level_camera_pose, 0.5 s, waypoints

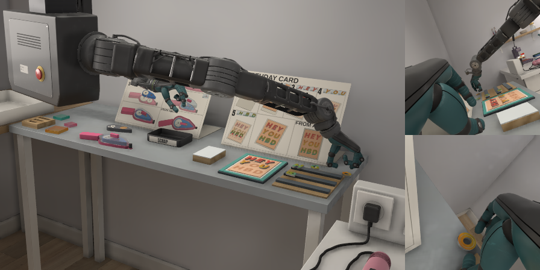R 474 556 1461, -1 100 0, 100 1 -7, 22, tips 17 21 107, 17 72 108, 7 44 74, -10 40 66. L -72 433 1750, 42 74 -53, -70 64 33, 12, tips 15 -28 125, 15 -66 126, 6 -44 74, -10 -40 66. Base. Camera 1435, 1 30 96, 100 -3 0
R618639615499600500600501493022t500500500i500500500m500500500r500500500 L482608687542574447430564533012t500500500i500500500m500500500r500500500 B500500500

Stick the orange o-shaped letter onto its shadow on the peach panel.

R619640615500600500600500493022i500501499
